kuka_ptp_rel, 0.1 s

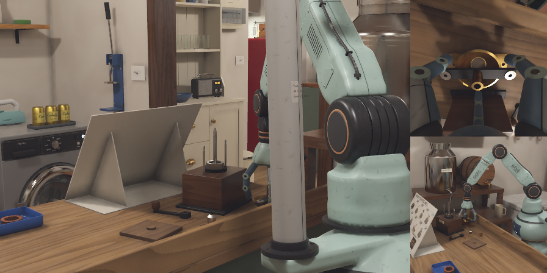R joints 13 34 109 2 32 -106, 460 -107 47, 0 -1 -100, -3 100 -1, 105, tips 0 -61 147, 52 30 147, -52 30 147. Torso joints 312. Base. Camera -766 710 457, 88 -45 -17, -46 -89 -1

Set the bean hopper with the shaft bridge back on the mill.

PTP_REL {A1 0.00, A2 0.43, A3 0.03, A4 0.01, A5 -0.46, A6 -0.01}
GRIP(105.2)
